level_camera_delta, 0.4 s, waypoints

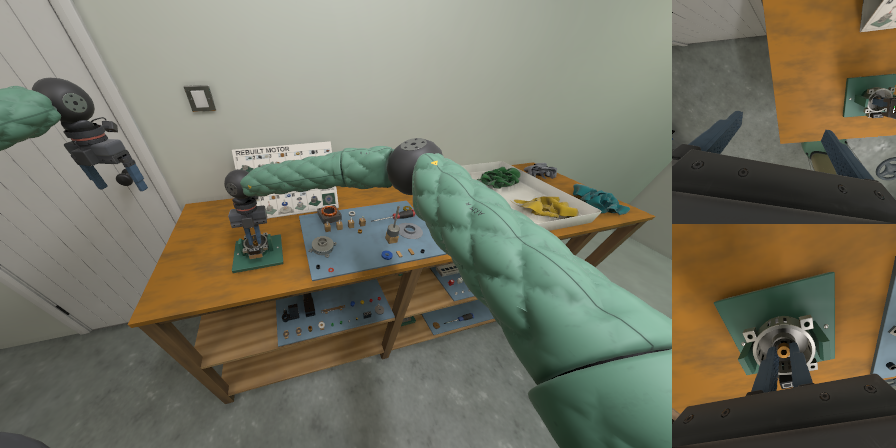R -282 541 576, 3 99 -14, 97 1 24, 17. L -596 312 554, 0 100 0, 100 0 -7, 110. Camera 1460, 0 63 78, 100 -1 0

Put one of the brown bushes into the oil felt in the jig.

R500504502500500500492 L500500500500500500500
